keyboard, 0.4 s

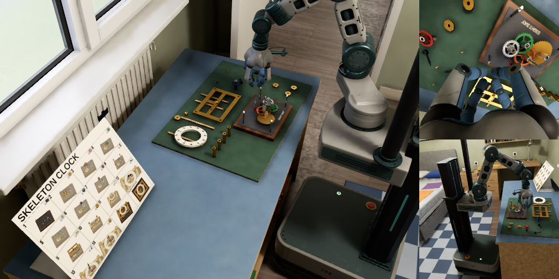R 183 1016 1385, -2 100 1, -70 -1 -71, 18, tips 0 -18 158, 19 0 157, 0 19 157, -18 0 158. Base. Camera 1139, 0 70 72, 100 0 0

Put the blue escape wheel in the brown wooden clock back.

> a55 f13 w61 k1 q2 l1 x1
